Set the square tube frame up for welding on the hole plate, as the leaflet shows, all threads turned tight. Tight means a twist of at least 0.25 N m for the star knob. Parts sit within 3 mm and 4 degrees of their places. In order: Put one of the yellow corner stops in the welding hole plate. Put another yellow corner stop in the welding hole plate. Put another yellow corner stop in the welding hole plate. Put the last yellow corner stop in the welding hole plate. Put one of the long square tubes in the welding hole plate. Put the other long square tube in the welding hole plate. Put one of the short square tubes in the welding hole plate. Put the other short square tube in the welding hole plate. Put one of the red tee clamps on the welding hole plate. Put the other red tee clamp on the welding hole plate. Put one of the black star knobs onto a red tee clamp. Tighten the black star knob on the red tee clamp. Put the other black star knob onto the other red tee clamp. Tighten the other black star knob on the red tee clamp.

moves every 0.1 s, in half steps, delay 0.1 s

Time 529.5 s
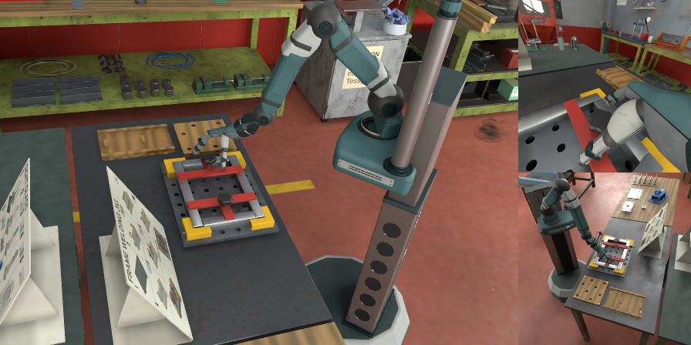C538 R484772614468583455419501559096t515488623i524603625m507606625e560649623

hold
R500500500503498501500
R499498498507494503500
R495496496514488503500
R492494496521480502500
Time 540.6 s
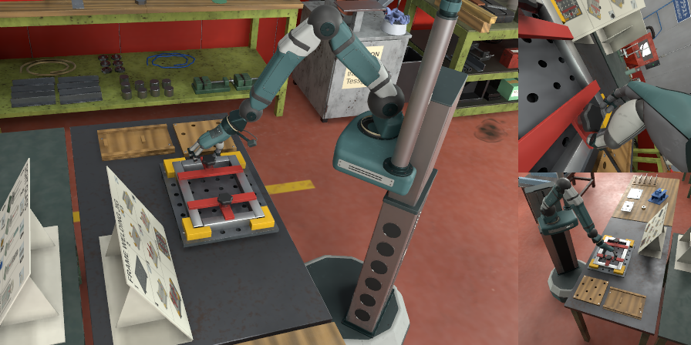C538 R481773615480594529412495454052t515513625i523579625m507581625e561648620

R516502484508488497500i500495500m500495500
R509502489505492497500t500504500i500495500m500495500
Rt500504500i501500500m500495500
R503500498t500499500m500499500
R503500501500500500500t501510498i500495499m500496499
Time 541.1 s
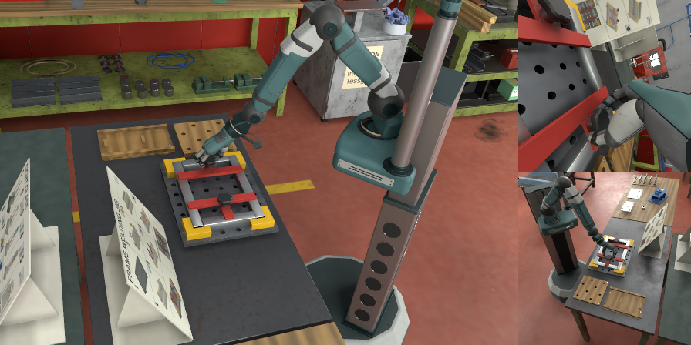C538 R484773613479592533416500446043t515517625i524575626m507575625e562647618

R502500499t502521495i499489498m499491497
Rt503529493i498484497m499486496
hold
Rt503528493i498484497m500485496
Rt503528492
R500498500497502499500
R498498501489514495500
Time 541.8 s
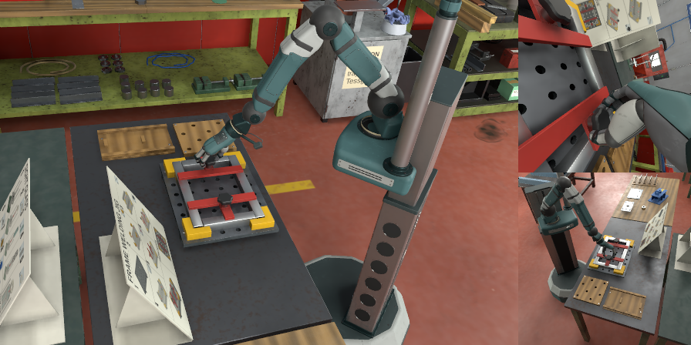C538 R484774613480592532416500446039t514519624i524573626m506574625e562648618

R497496502479526490500
R497496502475534488500
R496496505473536489500t507529492
R497496507474536491500
R498496508475536493500t512530492i498487497
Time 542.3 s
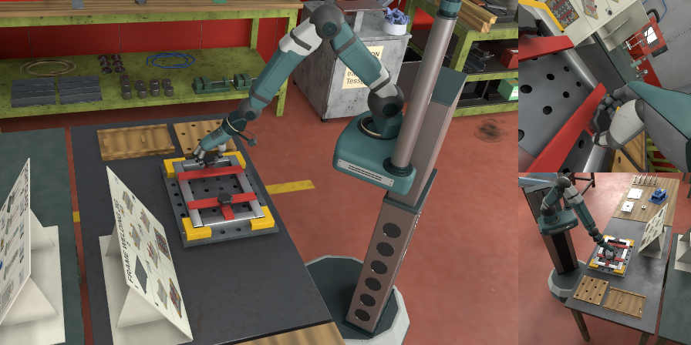C538 R484774612495599516404499471039t508518624i524571626m506574625e562648620

R497496509475536493500
R497496509475538495500t515530492
R500496510474538498500
R501498512474538498500
R501498512474538501500
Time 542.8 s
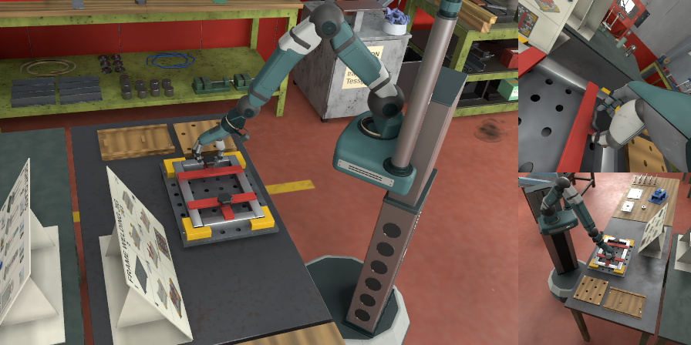C538 R484773612500600494400500503038t509519624i525570626m507575625e562648621

R502500513477534501500t515530491m498484495
R501500512484524501500
Rt517530492
hold
Rt518529492
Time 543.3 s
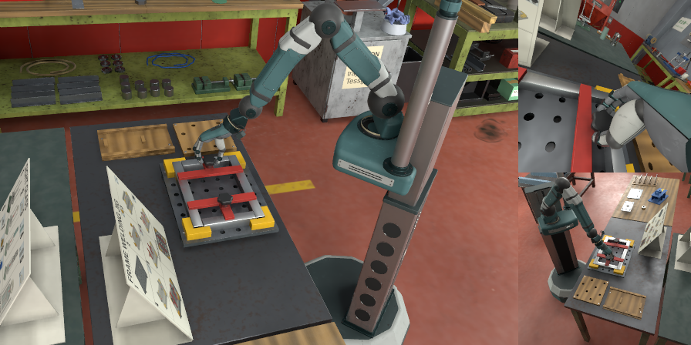C538 R484773612497598483402500518038t509520624i525570626m507575625e562648621

hold
Rt519530491i497488496
R501500512
R500498514
R500498517
hold
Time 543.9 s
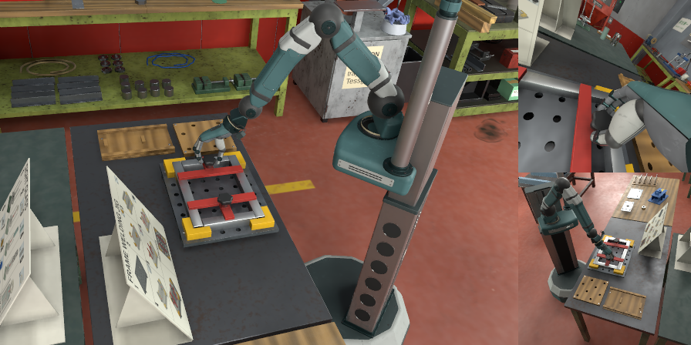C538 R484773612497599483402500518039t513519624i525571625m507575625e562648622

hold
Rt511526494i497489497m499486496
Rt506511499i499495499m499494499
Rt500499500i500501500m500501500
Rt500497500i500503500m500503500
Rt500496500i500505500m500505500
R501500509500502500500t501489500i500513500m500512500
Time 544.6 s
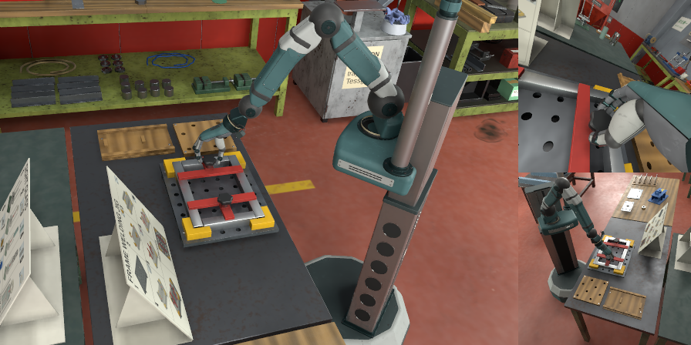C538 R484773613497598483402500519045t514516624i525574626m507577625e562648622

R501500504i499513499m500507500
Rt501495500i499508500
Ri499501500
Rt501502500
hold
hold
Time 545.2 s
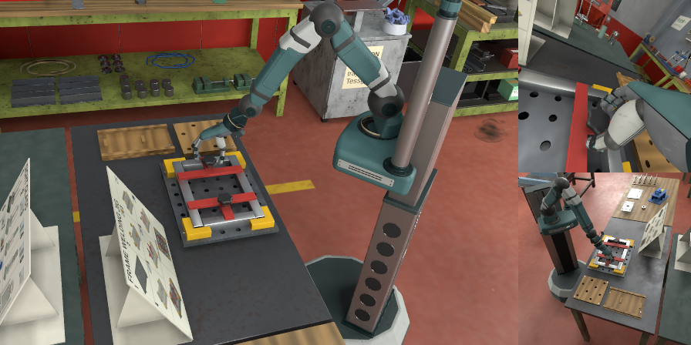C538 R484773614497598483402500520061t515509625i524585626m507585625e562648622

hold
hold
R501500497
R501500494
R501500494
R501500497500500500500
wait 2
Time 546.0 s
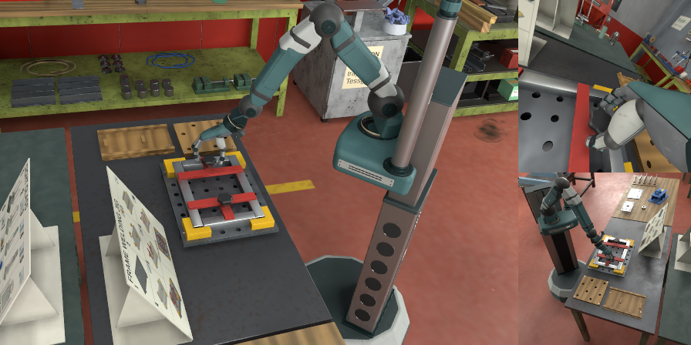C538 R484773613497598483402500519061t515509625i524585626m507585625e562648622

R500480500t500494500i500505500m500505500
R502460499501500502500
R509446499502496511500
R517438500506492520500
R530420501513484537500
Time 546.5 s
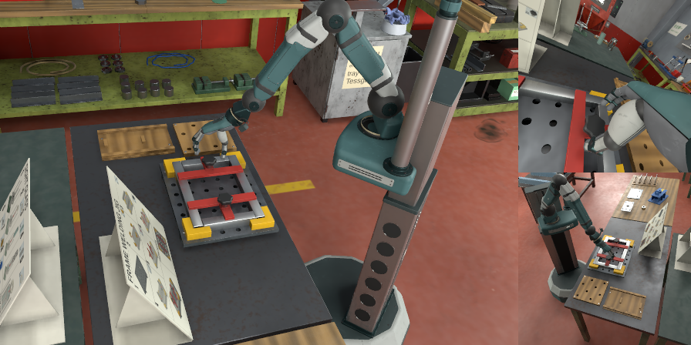C538 R485763613490598485402492516071t515504625i524590626m507590625e569641622

R542408501519478552500
R546410500521480556500
R540424499520484547500
R526450499515490533500
R514470500509494520500
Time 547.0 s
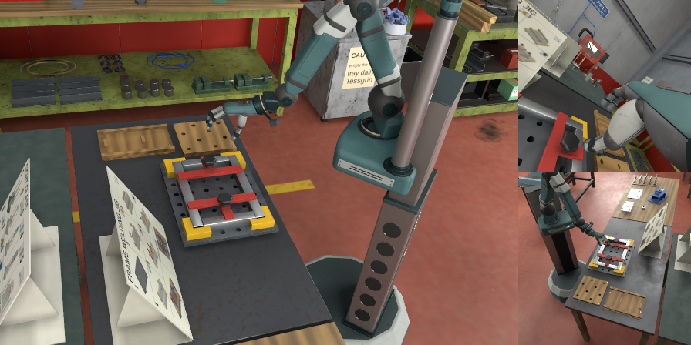C538 R493742614452588497412452497072t515503625i524590626m507590625e585632622

R506488501
hold
R500500500
hold
hold
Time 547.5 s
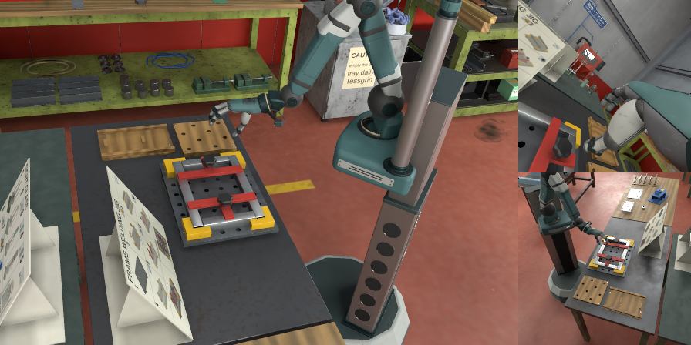C538 R494740614449586498414449496072t515503625i524590626m507590625e586631622

hold
hold
hold
hold
hold
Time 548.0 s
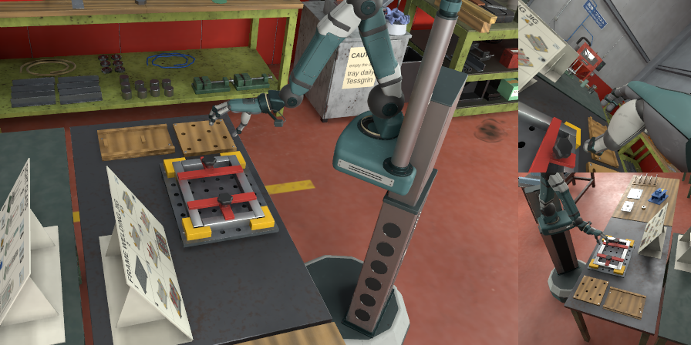C538 R494740614449586498414449496072t515503625i524590626m507590625e586631622

done
